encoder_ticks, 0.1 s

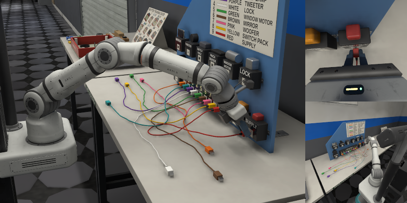R joints 44 51 52 26 55 -54, 685 -486 65, 52 -1 -85, -1 -100 0, 17. Torso joints 365. Base. Camera 36 -1516 604, 29 90 -34, 95 -31 -1
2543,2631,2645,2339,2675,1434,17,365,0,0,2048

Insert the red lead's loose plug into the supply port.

2538,2641,2629,2341,2671,1439,0,365,0,0,2048
